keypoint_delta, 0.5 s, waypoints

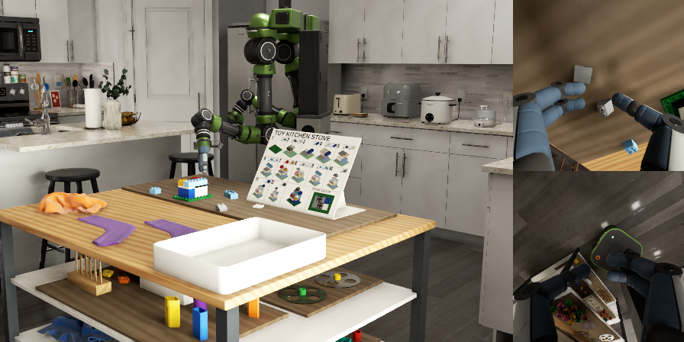R -111 415 3288, 0 100 0, 94 0 35, 21, tips 0 -19 129, 12 18 131, -12 18 131. L -223 471 2592, 0 100 -1, 15 -1 -99, 34, tips 0 26 130, 12 -25 131, -12 -24 130. Base. Camera 1410, 0 18 98, 100 0 0

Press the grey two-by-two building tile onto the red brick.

R499500499505500502497500499t500500500i500499499m500500500 L503512531492501506504499498t500500500i500500500m500500500 B500500500
